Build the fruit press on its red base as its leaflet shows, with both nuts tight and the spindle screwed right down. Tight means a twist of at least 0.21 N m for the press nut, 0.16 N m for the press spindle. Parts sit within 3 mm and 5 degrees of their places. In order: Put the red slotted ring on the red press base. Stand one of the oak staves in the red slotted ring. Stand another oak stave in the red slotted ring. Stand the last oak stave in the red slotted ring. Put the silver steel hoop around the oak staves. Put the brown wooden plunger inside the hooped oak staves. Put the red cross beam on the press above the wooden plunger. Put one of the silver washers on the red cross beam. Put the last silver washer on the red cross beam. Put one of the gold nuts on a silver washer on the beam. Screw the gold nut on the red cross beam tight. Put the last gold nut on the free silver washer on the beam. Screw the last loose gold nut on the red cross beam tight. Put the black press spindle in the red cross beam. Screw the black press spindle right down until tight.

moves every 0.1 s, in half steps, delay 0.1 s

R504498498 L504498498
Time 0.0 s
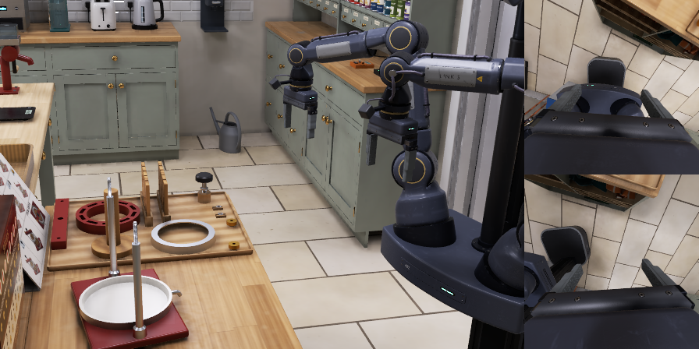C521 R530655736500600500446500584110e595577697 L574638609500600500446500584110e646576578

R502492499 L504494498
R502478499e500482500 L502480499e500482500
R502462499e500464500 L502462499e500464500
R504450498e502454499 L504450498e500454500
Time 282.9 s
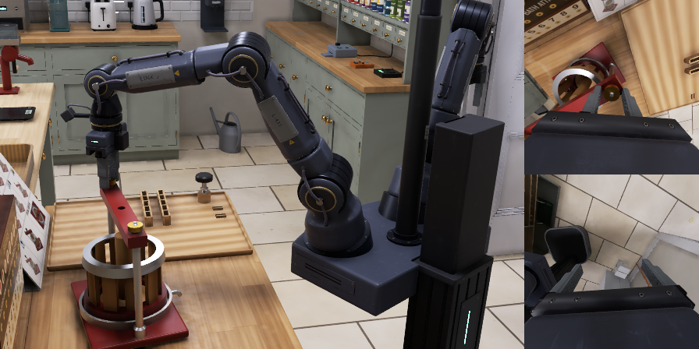C521 R658640759500600500573500569110e633563688 L418648605500600500503500600038e494573595

L501500497500382500500
L502500499500384500500
L502498499502384499500
L502498499502382499500e498500505
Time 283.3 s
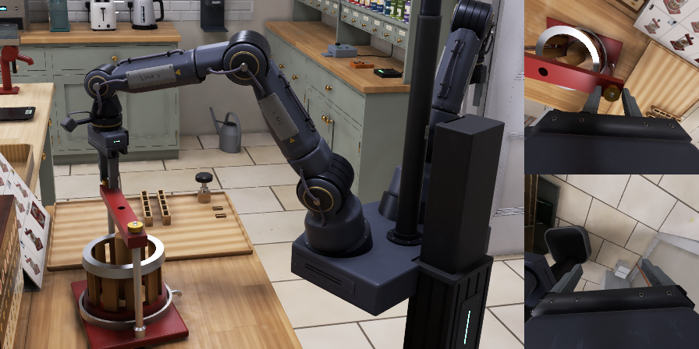C521 R657640759500600500573500569110e633563688 L418648605500600500434500575038e494573597

L501498497500384500500
L501500497500382500500
L502500499500384500500
L502498499502382499500
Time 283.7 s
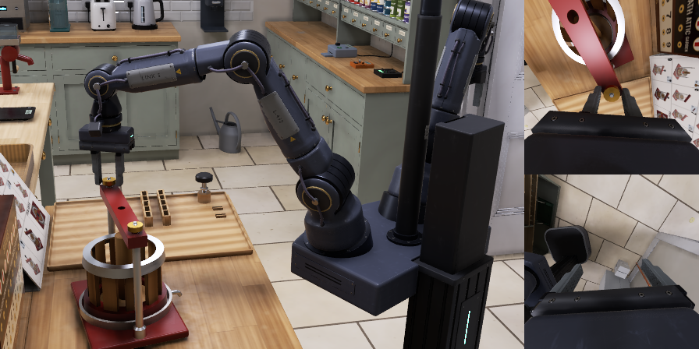C521 R658640759500600500573500569110e633563688 L418648605500600500400500501038e494572599

L502498499502384499500
L501498497500392500500
L501498497500430500500
L502498499500472500500
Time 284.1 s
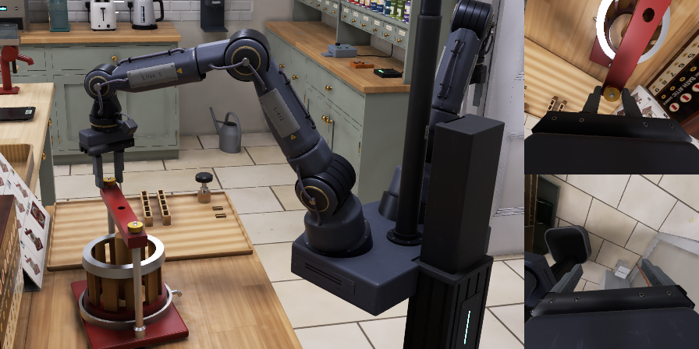C521 R658640759500600500573500569110e633563688 L418648605500600501432500427038e494572602

hold
hold
L501500497500502500462
hold
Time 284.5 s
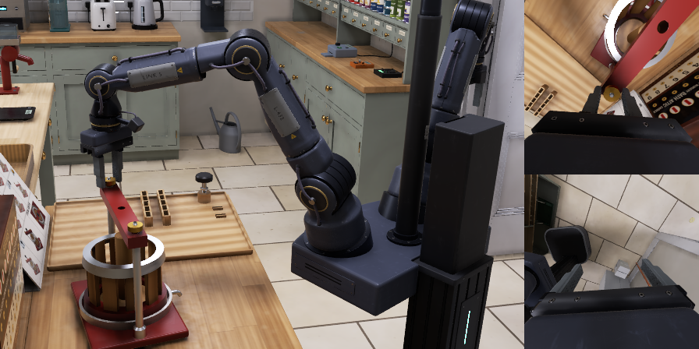C521 R658640759500600500573500569110e633563688 L418648605500600501442500419038e494572602

hold
L502498499
hold
hold
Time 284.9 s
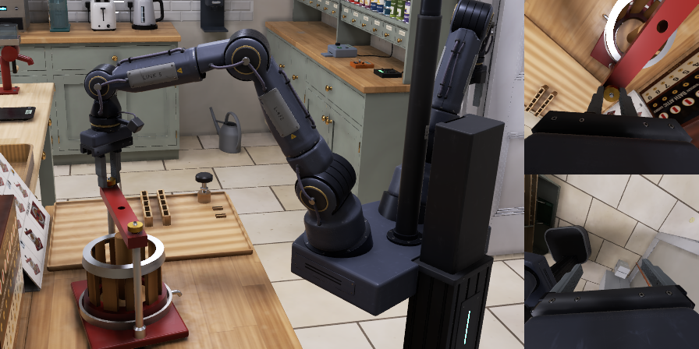C521 R657640759500600500573500569110e633563688 L418648605500600501441500419027e494572602

L502498499500508500500
L502498499500546500500
L502498499500590500500
L502498499500612500500
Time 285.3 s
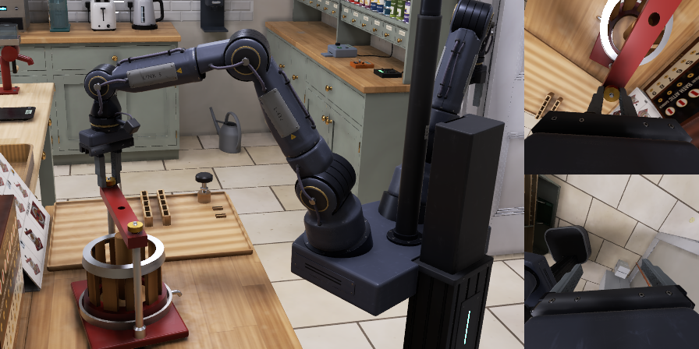C521 R657640759500600500573500569110e633563688 L418648605500600501425500434027e494572602

L502498499501616502500
L502498499501616502500
L502498499501618502500
L502498499501618502500
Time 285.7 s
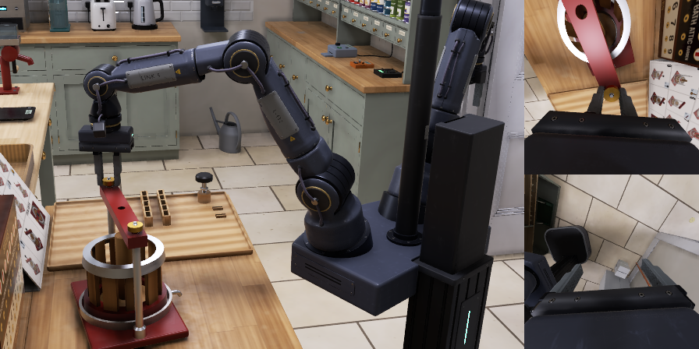C521 R657640759500600500573500569110e633563688 L418648605500600500401500512027e494573599

L502498499501616502500
L502498499501616502500
L502498499501618502500
L502498499501616502500
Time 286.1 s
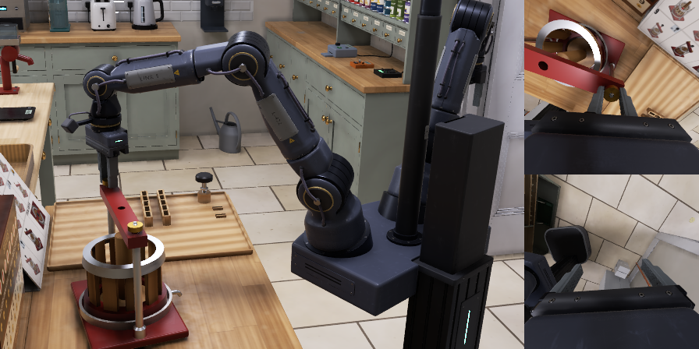C521 R657640759500600500573500569110e633563688 L418648605500600500444500583027e494573597

L502498499501616502500
L504498498501618502500
L504498498501616502500
L504498498501616502500
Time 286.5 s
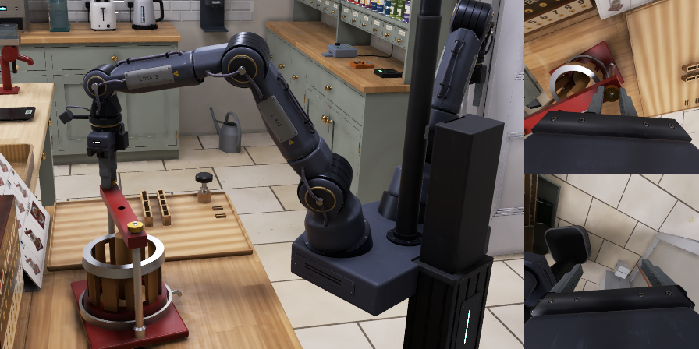C521 R657640759500600500573500569110e633563688 L418648605500600500523500597027e494573594

L504498498500614500500
L504498498500588500500
L504498498500558500500
L504498498500542500500
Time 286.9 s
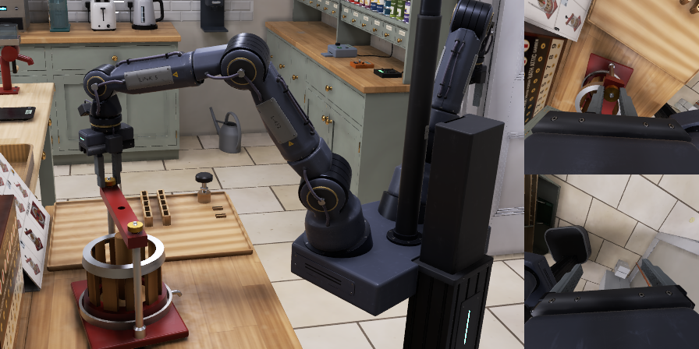C521 R657640759500600500573500569110e633563688 L418648605500600500581500559027e494574592

L504498498500538500500
L504498498500538500500
L504498498500544500500
L504498498500570500500
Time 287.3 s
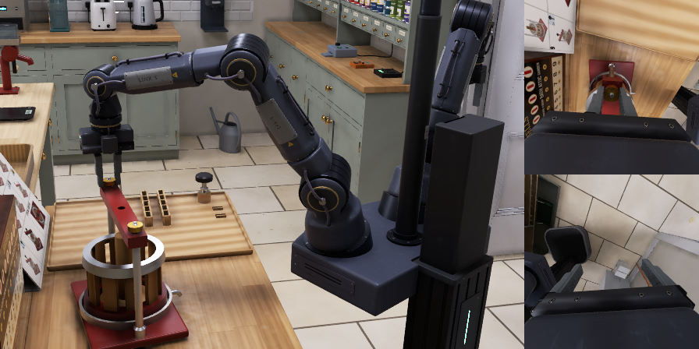C521 R657640759500600500573500569110e633563688 L418648605500600500596500530027e493574591

L504498498500600500500
L504498498500616500500
L502498499500612500500
L502498499500586500500
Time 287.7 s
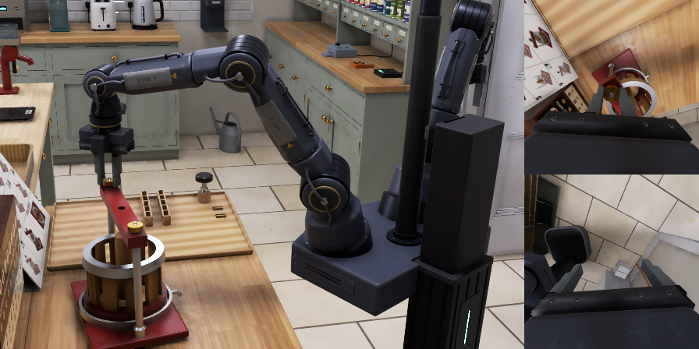C521 R657640759500600500573500569110e633563688 L418648605500600500594500465027e493574590

L502498499500558500500
L502498499500542500500
L502498499501538502500
L502498499501540502500
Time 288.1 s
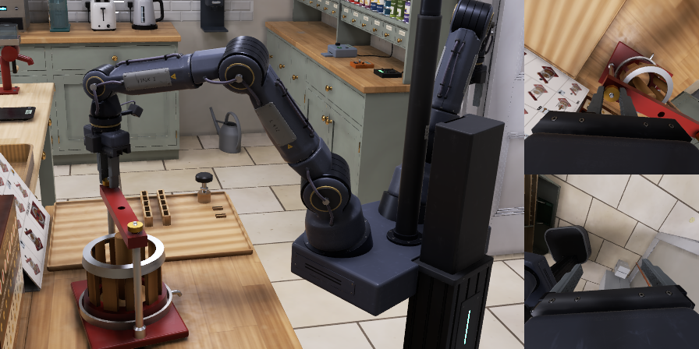C521 R657640759500600500573500569110e633563688 L418648605500600500571500430027e493575589

L502498499500538500500
L502498499500538500500e500504489
L502498499501538502500
L502498499501540502500
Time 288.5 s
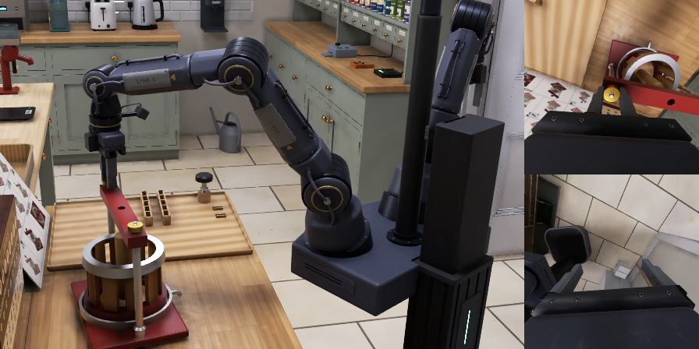C521 R657640759500600500573500569110e633563688 L418648605500600500549500413027e493575588

L502498499500538500500
L502498499500538500500
L502498499501536502514
L502498499500524500511
